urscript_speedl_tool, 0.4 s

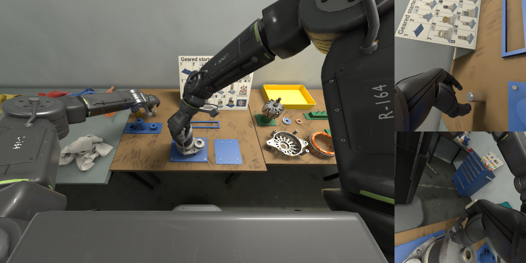R -58 423 256, 0 100 0, -78 0 -62, 12, tips 13 21 104, 13 55 105, 6 37 59, -8 34 53, -17 33 48. L -251 562 539, -29 93 23, -62 0 -79, 21, tips 13 -16 104, 13 -63 106, 5 -37 63, -8 -34 56, -18 -33 50. Base. Head 0 56. Camera 629, 0 83 56, 100 0 0

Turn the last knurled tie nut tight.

speedl(in_tool([-0.003, 0.002, -0.001, 0.02, -0.01, 1.86]), a=5) # right
rq_move(255) # right
set_thumb([0.000, -0.014, 0.004]) # right
set_index([-0.002, 0.014, 0.004]) # right
set_middle([0.000, 0.000, -0.010]) # right
set_ring([0.000, 0.000, -0.003]) # right
set_little([-0.001, 0.000, -0.007]) # right
speedl(in_tool([0.001, -0.001, -0.001, 0.00, 0.00, 0.00]), a=5) # left
rq_move(190) # left
set_thumb([0.000, 0.000, 0.000]) # left
set_index([0.000, 0.000, 0.000]) # left
set_middle([0.000, 0.000, 0.000]) # left
set_ring([0.000, 0.000, 0.000]) # left
set_little([0.000, 0.000, 0.000]) # left
set_base([0.000, 0.000, 0.000])
set_head([0.00, 0.00])
